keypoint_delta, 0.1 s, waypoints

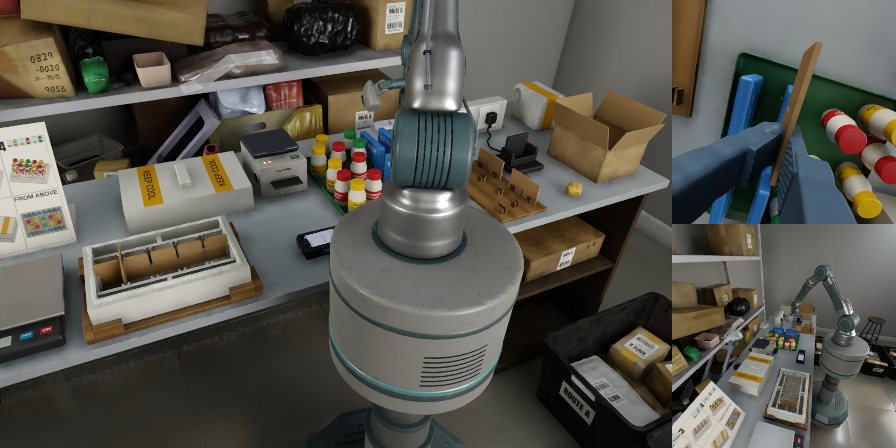R 204 623 1251, 1 100 0, -91 1 -41, 3. Base. Camera 790, 1 58 81, 100 -1 0

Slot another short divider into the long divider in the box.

R433500461496501497504501501 B500500500
